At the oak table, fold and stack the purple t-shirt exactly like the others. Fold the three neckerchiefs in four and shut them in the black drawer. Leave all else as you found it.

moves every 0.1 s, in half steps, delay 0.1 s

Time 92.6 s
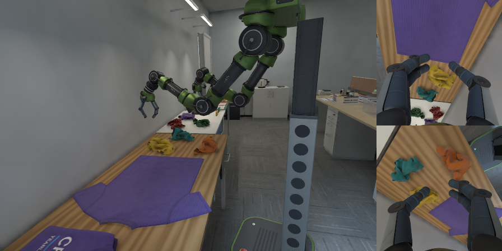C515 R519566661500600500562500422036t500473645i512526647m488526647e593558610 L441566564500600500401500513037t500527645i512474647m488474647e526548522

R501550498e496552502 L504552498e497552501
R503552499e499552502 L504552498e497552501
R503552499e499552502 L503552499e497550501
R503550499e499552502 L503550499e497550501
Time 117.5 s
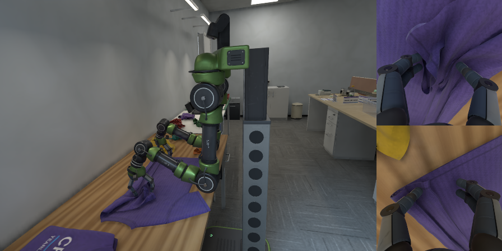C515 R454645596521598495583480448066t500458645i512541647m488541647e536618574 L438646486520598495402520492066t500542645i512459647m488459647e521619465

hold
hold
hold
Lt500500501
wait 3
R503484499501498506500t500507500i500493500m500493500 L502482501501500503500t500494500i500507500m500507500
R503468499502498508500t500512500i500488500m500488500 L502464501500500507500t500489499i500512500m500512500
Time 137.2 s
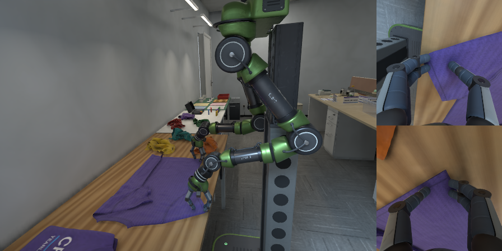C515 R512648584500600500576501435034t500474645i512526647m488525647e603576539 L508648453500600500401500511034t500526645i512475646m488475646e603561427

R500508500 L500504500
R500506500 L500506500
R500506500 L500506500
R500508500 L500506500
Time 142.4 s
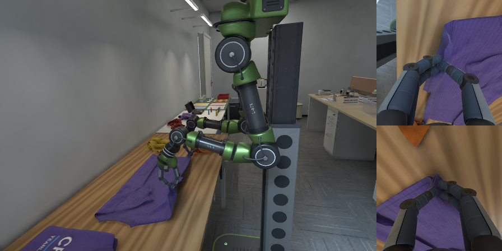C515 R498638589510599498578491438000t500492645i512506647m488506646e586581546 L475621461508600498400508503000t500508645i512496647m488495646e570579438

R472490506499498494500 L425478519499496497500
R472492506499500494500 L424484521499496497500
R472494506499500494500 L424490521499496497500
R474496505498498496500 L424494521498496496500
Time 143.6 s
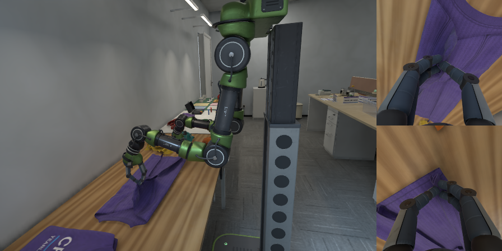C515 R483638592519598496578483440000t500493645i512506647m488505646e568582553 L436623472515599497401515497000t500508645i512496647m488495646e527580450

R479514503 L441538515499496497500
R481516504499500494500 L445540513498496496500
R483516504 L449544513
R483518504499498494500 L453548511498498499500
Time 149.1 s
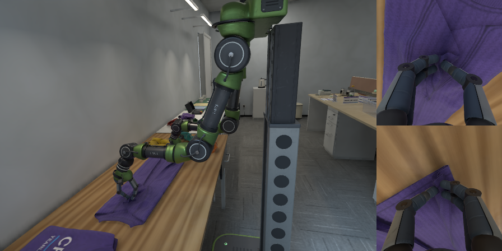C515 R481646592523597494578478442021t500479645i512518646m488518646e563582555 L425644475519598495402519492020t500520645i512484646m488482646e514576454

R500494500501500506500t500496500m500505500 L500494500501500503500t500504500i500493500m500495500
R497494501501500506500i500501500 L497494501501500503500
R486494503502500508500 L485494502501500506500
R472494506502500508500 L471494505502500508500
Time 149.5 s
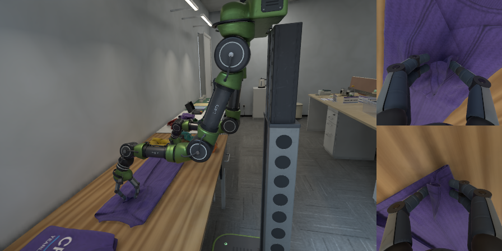C515 R480645592520598495579480442037t500472645i512527647m488527647e564582555 L424643475517598496402517492037t500528646i512474647m488473647e514576454

R461496509503500511500 L459496510502500508500
R459496510503500511500 L456496510502500508500
R459498510503500511500 L455496512502500508500
R459496510503500511500 L456496510503500511500
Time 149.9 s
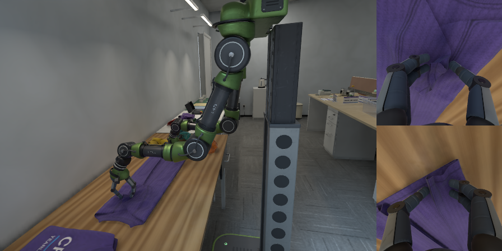C515 R474645593515599496580486442037t500472645i512527647m488527647e561582556 L417643477513599497401513492037t500528646i512474647m488473647e509574456

R460496508503500514500 L456496510503500511500
R464492508503500514500 L461490509504500509500
R472468506503500511500 L480470506502498508500
R483440504502502508500 L500446500
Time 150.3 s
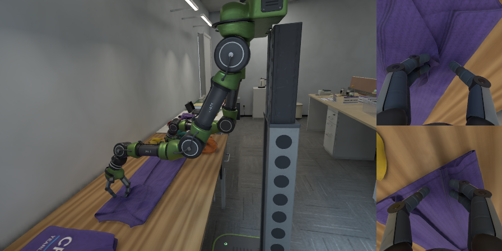C515 R467644595508600498581493441037t500472645i512527647m488527647e558581557 L410642479508600498401508492037t500528646i512474647m488473647e505572457

R494420501501502506500 L517426496500498507500
R500412500501502506500 L523418493501498506500
R500410500501502506500 L526418493501498506500
R500410500501502506500 L525418494501496506500
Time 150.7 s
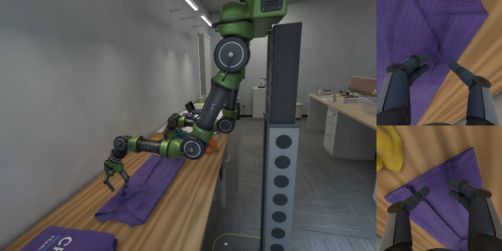C515 R465631596504600499580496440037t500472645i512527647m488527647e559581557 L411630478504600499400503491037t500528646i512473647m488473647e511575455

R497412501501504506500 L524420496501496506500
R497416501501504506500 L522424495501496506500
R500440500 L517446496
hold
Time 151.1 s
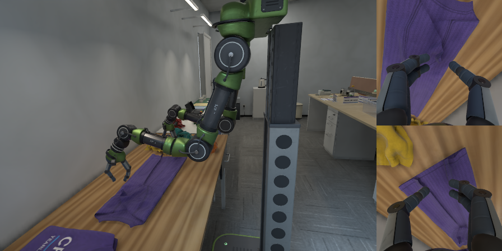C515 R464616596500600500579500439037t500472645i512527647m488527647e557581557 L415617477500600500401500489037t500528646i512473647m488473647e514576454

hold
hold
hold
hold
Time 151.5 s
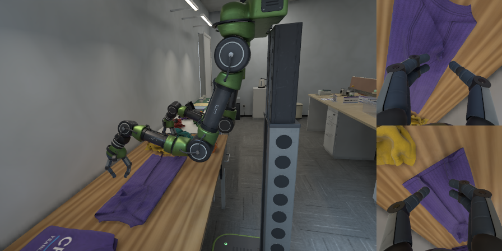C515 R464614596500600500579500439037t500472645i512527647m488527647e557581557 L416615477500600500401500488037t500528646i512473647m488473647e514576454

hold
R503494499 L503494499
R503482499e497484501 L503482499e497484501
R501466498e497466501 L501466498e497466501
R500448500e497452501 L501448498e497450501
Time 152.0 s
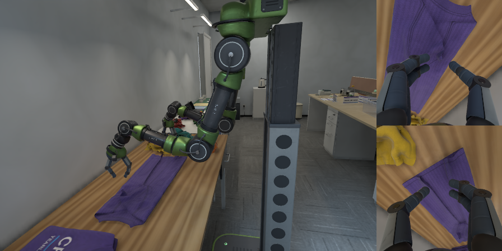C515 R465613596500600500579500439037t500472645i512527647m488527647e557579557 L416613477500600500401500488037t500528646i512473647m488473647e514574454

R501436498e494446501 L501434498e494446501
R503436499e494446501 L503436499e494446501
R503440499e497448501 L503440499e497446501
R503448499e497448501 L503448499e497446501
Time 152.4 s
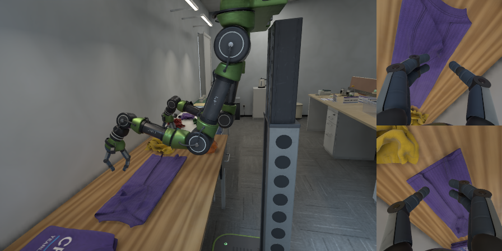C515 R464602596500600500579500439037t500472645i512527647m488527647e557570557 L416603477500600500401500488037t500528646i512473647m488473647e514565455

R502448501e497448501 L502448501e497446501
R503450499e497448501 L500450500e497446501
R501458498e500448500 L501458498e500448500
R501474498e501462498 L503474499e500462500
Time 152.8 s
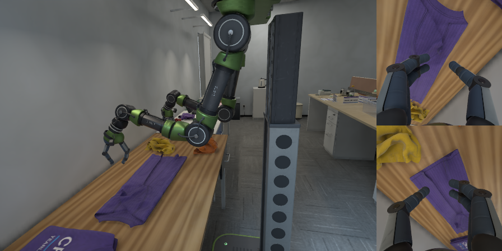C515 R464594596500600500579500439037t500472645i512527647m488527647e557561557 L415594477500600500401500488037t500528646i512473647m488473647e514556455

L503488499
hold
hold
R494494487491510506500t500498500i500502500m500502500 L511498505t500502500i500498500m500498500
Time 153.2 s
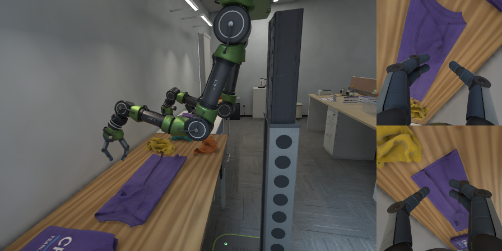C515 R464592596500600500579500439037t500472645i512527647m488527647e557559557 L416592477500600500401500488037t500528646i512473647m488473647e514554454

R486490477481522512500 L520500510501498498500
R478490467474530515500t500499500 L524504515502496497500t500501500
R473490467470534514500 L523506516
R469490467470534514500 L522508518502496497500
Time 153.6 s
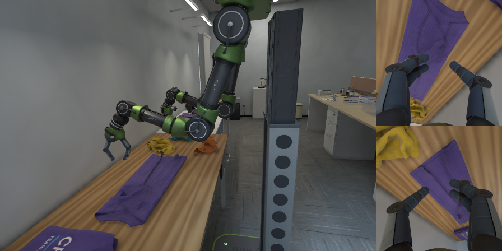C515 R461591592493599490571497430041t500470645i512528647m488528647e556559558 L418593479501600500401501487041t500530646i512472647m488472647e516554455

R468488468470534514500 L520510517502496497500
R467486470470534514500 L520510517502496497500
R466484472470534514500 L521510515502496497500
R466482474469534512500 L521508515502496497500
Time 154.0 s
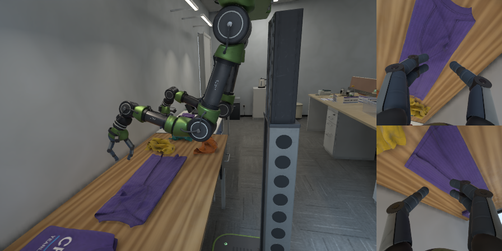C515 R455589586481595475556489418041t500470645i512528647m488528647e554558558 L421595482503600502401503485041t500530646i512472647m488472647e517555455

R465480476469534512500 L521508515502496497500
R464480478471534513500 L521510515
R465480481471534513500 L521510515502496497500
R465478481470534510500 L522510514
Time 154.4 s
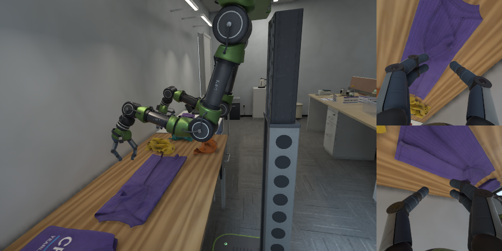C515 R449586582468588464539477411041t500470645i512528647m488528647e551557559 L425596485505600503402505483041t500530646i512472647m488472647e519555455

R466476483470536510500 L520508513502496497500
R465476485470536510500 L520508513502496497500
R465476488470536510500 L519508514502496497500
R466476491471536508500 L519508514501496498500
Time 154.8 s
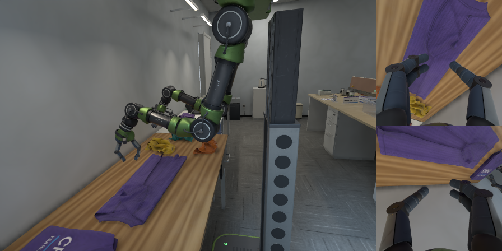C515 R442582579455578457522463410041t500470645i512528647m488528647e549557560 L428598487507600504402507481041t500530646i512472647m488472647e520556456

R466476493471536508500 L520508513501496498500
R465474495471536508500 L522508514501496498500
R466474498471536508500 L522510514500496496500
R468474499472536506500 L522510514500496496500
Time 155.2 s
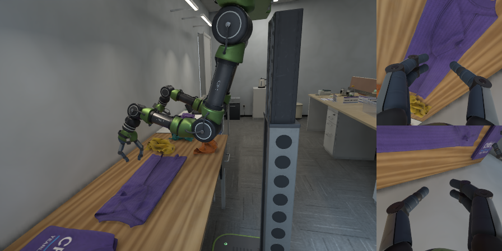C515 R435578578442568456505449414041t500470645i512528647m488528647e547556561 L431600490508600505403509478041t500530646i512472647m488472647e522556456

R468476502472536506500 L520508513499494497500
R469476504472536506500 L520508513501496498500
R471476505472536506500 L520508513501496498500
R471476508471536505500 L521508511501496498500
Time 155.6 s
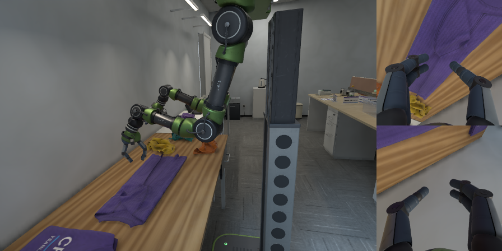C515 R429574579430559459490435424041t500470645i512528647m488528647e544555561 L435602492510599505404510476041t500530646i512472647m488472647e523557456

R473476509472536504500 L521508511501496498500
R475478510472536504500 L521508511501496498500
R475478513474536505500 L521508511499496497500
R475480513473536502500 L520508510499494497500
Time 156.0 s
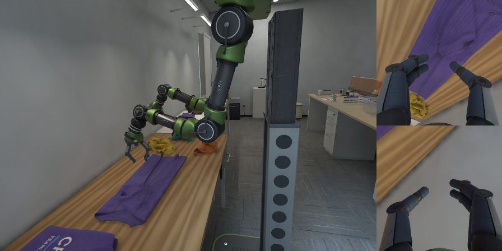C515 R424570581421550466477423440041t500470645i512528647m488528647e542555562 L438603495510599506404512473041t500530646i512472647m488472647e525557456

R477480514473536502500 L520508510
R479482515473536502500 L520508510501496498500
R482484517473538502500 L521508511501496498500
R484484518473538502500 L521506511501496498500
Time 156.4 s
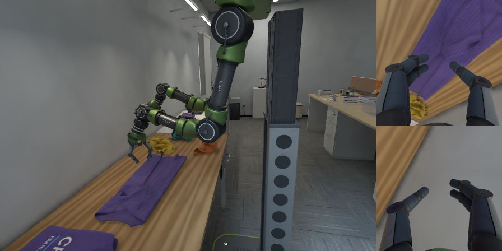C515 R420567584414545476467415459041t500470645i512528647m488528647e540554563 L441605496512599506405513471041t500530646i512472647m488472647e526557456

R483486520474538500500 L521506508501494498500
R485488521474536500500 L521508508
R488490519475534499500 L519508507499496497500
R494492513482524498500 L515506507
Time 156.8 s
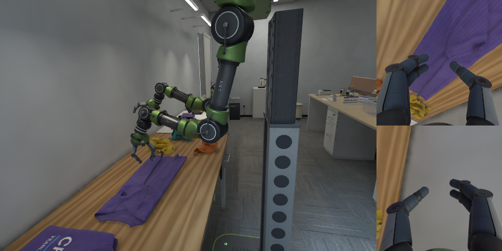C515 R416565588410542489461410481041t500470645i512528647m488528647e537553564 L444606498512599506406514468041t500530646i512472647m488472647e528558456

L508502503501498498500
R499496502497504501500
R501498498
L501498498500500500500
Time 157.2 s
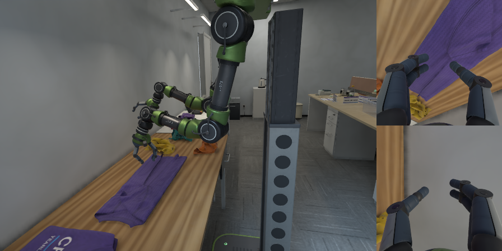C515 R415564589409542494459409490041t500470645i512528647m488528647e537552564 L446607499513599507407515467041t500530646i512472647m488472647e528558456

hold
hold
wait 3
R500496504493512500500 L511502502500498500500
R495494511483526501500 L516506505500496500500
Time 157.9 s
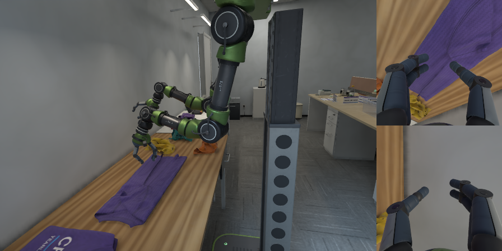C515 R415564589409541495459409491041t500470645i512528647m488528647e537552564 L446607499513599507407515467041t500530646i512472647m488472647e528558456

R494492517477534500500 L521508508498496499500
R495494520473538498500 L521508508498496499500
R496496521474538496500 L521508508499496497500
R498500518474538496500 L521508508501494498500
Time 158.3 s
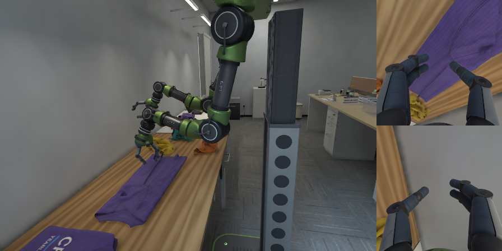C515 R414563593410542509459410513041t500470645i512528647m488528647e535552564 L449608500514599506408515465041t500530646i512472647m488472647e530558456

R496510502473534498500 L527510510501492498500
R496524488473532498500 L532512513501492498500
R496536476472530496500 L538514514498492499500
R497542470472528496500 L539516513498490499500
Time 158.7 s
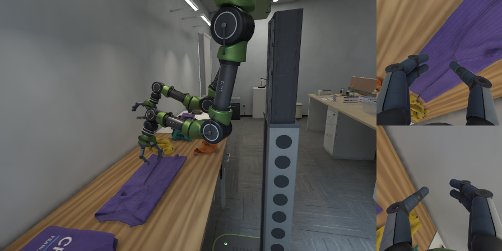C515 R413567593413546519462415535041t500470645i512528647m488528647e534551564 L454611503515599507410516461041t500530646i512472647m488472647e532558455

R499544467472528496500 L539516513498490499500
R501546465472528496500 L539516513498490499500
R503548464471530494500 L538514512498490499500
R506548464469530493500 L539514510498490499500
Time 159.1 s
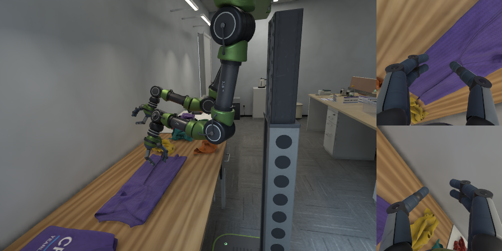C515 R413575587419552525468423555041t500470645i512528647m488528647e534552562 L460613505515599507412516455041t500530646i512472647m488472647e534559454

R509548466470530491500 L538514507498490499500
R512550462470530491500 L538514507498490499500
R514552462471530489500 L536514506497490501500
R515552460471530489500 L536514506497490501500
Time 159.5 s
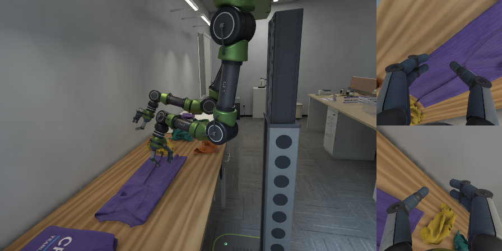C515 R414584581427561529476436573041t500470645i512528647m488528647e535552560 L466616506514599506415516449041t500530646i512472647m488472647e537559453

R519552458472530488500 L536514506497490501500
R520552456471530487500 L536514503497490501500
R523552455472530485500 L534514502498490503500
R524552454472530485500 L534512502498492503500
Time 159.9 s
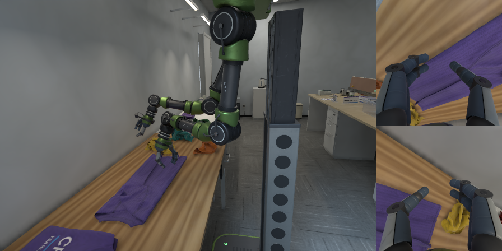C515 R418594574437572530486451586041t500470645i512528647m488528647e535552558 L472619507513599505418514444041t500530646i512472647m488472647e539559452

R528552451472530485500 L534512502498492503500
R531552451473530483500 L533512499496490502500
R532550449473532483500 L533512499498490503500
R534550448472532480500 L532512498498490503500
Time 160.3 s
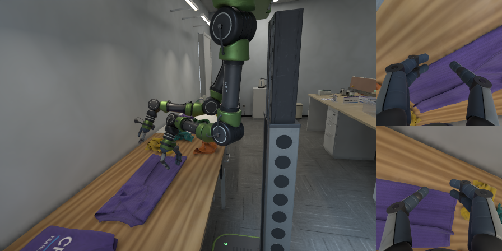C515 R423603566451582528499467594041t500470645i512528647m488528647e536553556 L477621507511599504421511440041t500530646i512472647m488472647e542560450

R535550447472532480500 L532512498498490503500
R539550444473530479500 L530510497497490505500
R540548443473532479500 L530510497497492505500
R541546441474532477500 L529510495497492505500
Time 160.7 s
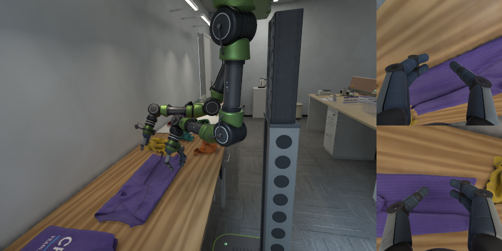C515 R429612557466591522514481597041t500470645i512528647m488528647e537553555 L482623507508600503424508435041t500530646i512472647m488472647e544560448

R543544442474532477500 L529510495497492505500
R544542440474532477500 L528510494497490505500
R547540440475532475500 L528510494496490507500
R548538438474532474500 L526510493497490508500
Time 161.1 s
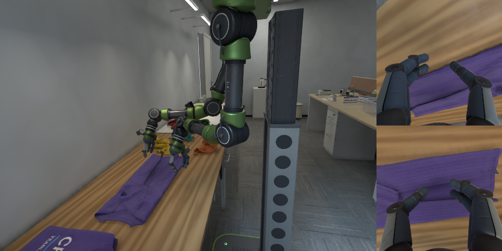C515 R437620546483598513531493595041t500470645i512528647m488528647e538554553 L487625506504600502428504431041t500530646i512472647m488472647e545560446

R548536438475532473500 L526508493497492508500
R545534439476530474500 L524508491497492508500
R534522457486520482500 L518504494
R519510477492510490500 L509502496
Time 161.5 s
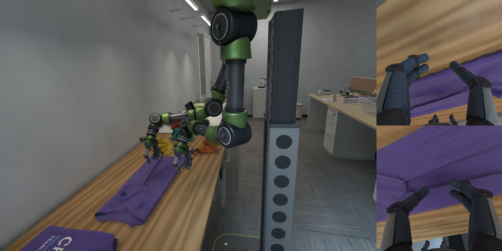C515 R444626536499600501546499589041t500470645i512528647m488528647e538554552 L490626505500600500431500428041t500530646i512472647m488472647e547560444

hold
hold
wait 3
R500498500 L504500500
hold
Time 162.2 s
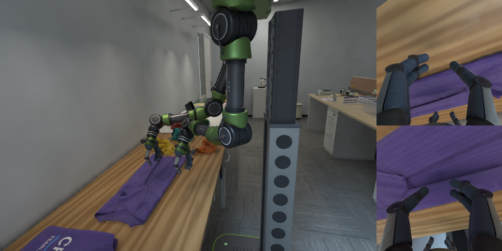C515 R445626535501600500547500588041t500470645i512528647m488528647e538554552 L491626505500600500431500427041t500530646i512472647m488472647e547560444

hold
R502500501
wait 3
B500498501
B501493503
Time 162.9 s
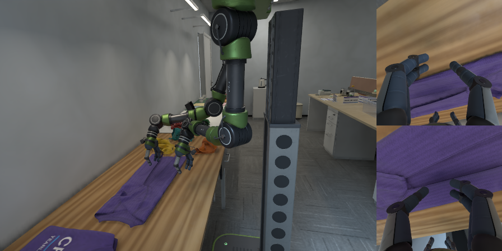C515 R445626535500600500547500588041t500470645i512528647m488528647e538554552 L491627505500600500431500427041t500530646i512472647m488472647e547560444

L502498501 B502484507
B503475511
B504467514
B506460517
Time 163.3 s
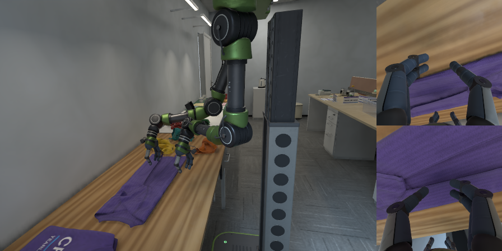C515 R445626539501600501545499589041t500470645i512528647m488528647e537554560 L492627510500600500433500426041t500530646i512472647m488472647e549560453

B507453521
B508447524
B508443525
R502498501 B509439527
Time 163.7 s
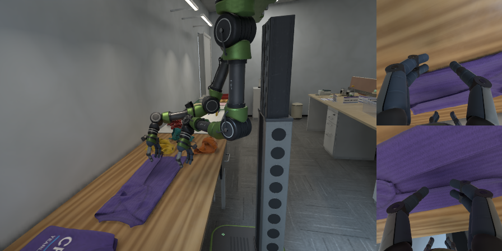C515 R444626552500600500539499592041t500470645i512528647m488528647e534554580 L492626526500600500438500422041t500530646i512472647m488472647e554560473

B509436528
B510433529
B510433530
B510433530
